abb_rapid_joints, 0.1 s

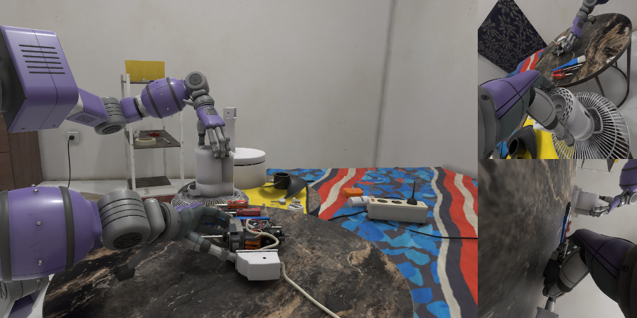R joints 107 -9 -84 63 -84 21 67, 581 339 71, 64 63 -44, -70 71 1, 80, tips 15 0 124, 21 95 126, 4 95 125, -12 95 121. L joints -10 50 88 87 102 -93 -61, 272 616 162, 3 0 -100, -93 37 -3, 96, tips 15 12 123, 21 -106 124, 4 -106 125, -13 -107 122. Torso joints 51. Camera 960 -124 375, -60 77 -23, 79 62 2
T_ROB_R: MoveAbsJ [107.2,-8.7,-83.8,63.2,-83.9,20.5,66.6], vmax, fine, tool0;
T_ROB_R: g_MoveTo 80.0;
T_ROB_R: Set_thumb [15.5,0.0,123.9];
T_ROB_R: Set_index [21.0,95.0,125.6];
T_ROB_R: Set_middle [4.1,95.0,125.3];
T_ROB_R: Set_ring [-12.5,95.0,121.4];
T_ROB_L: MoveAbsJ [-10.2,50.2,87.8,87.0,102.4,-93.4,-60.6], vmax, fine, tool0;
T_ROB_L: g_MoveTo 96.0;
T_ROB_L: Set_thumb [15.0,12.0,123.1];
T_ROB_L: Set_index [21.1,-105.7,124.2];
T_ROB_L: Set_middle [4.0,-106.2,125.3];
T_ROB_L: Set_ring [-12.5,-106.9,121.5];
Set_torso [50.8];

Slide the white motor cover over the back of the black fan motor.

T_ROB_R: MoveAbsJ [107.2,-8.6,-83.9,63.3,-83.9,20.5,66.7], vmax, fine, tool0;
T_ROB_R: g_MoveTo 63.1;
T_ROB_R: Set_thumb [16.5,35.4,120.4];
T_ROB_R: Set_index [20.5,78.5,126.6];
T_ROB_R: Set_middle [4.1,85.7,124.8];
T_ROB_R: Set_ring [-12.5,90.6,121.9];
T_ROB_L: MoveAbsJ [-10.0,50.0,87.5,87.0,102.2,-93.1,-60.9], vmax, fine, tool0;
